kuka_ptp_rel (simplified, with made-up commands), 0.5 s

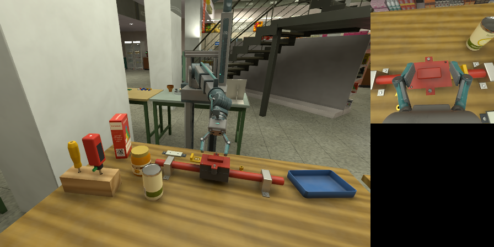R joints -18 85 117 123 -26 -37 -147, 893 204 131, 79 -3 -62, -3 -100 0, 77. Torso joints 700. Base. Camera 1471 239 485, -89 -23 -39, -24 97 0

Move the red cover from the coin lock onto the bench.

PTP_REL {A1 -0.09, A2 -0.91, A3 0.7, A4 0.7, A5 -0.72, A6 0.80, A7 0.86}
